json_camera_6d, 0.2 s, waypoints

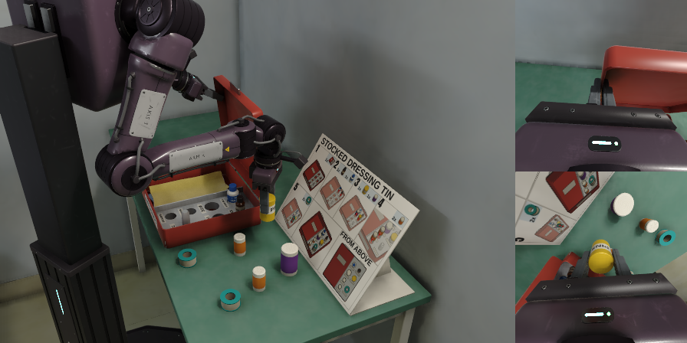R 26 84 1244, 1 86 50, -31 48 -82, 41. L -125 -241 1532, 79 27 56, 40 46 -79, 3. Base. Camera 868, 0 -86 -51
{"right": {"position": [0.026, 0.084, 1.244], "rotation": [0.950, 0.152, -0.273, -0.312, 0.480, -0.820], "gripper": 0.041}, "left": {"position": [-0.125, -0.241, 1.532], "rotation": [0.471, -0.844, -0.257, 0.400, 0.464, -0.790], "gripper": 0.003}, "base": [0.000, 0.000, 0.000]}

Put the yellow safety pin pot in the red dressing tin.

{"right": {"position": [0.026, 0.084, 1.244], "rotation": [0.950, 0.153, -0.273, -0.312, 0.480, -0.820], "gripper": 0.001}, "left": {"position": [-0.102, -0.247, 1.540], "rotation": [0.532, -0.818, -0.220, 0.392, 0.468, -0.792], "gripper": 0.000}, "base": [0.000, 0.000, 0.000]}
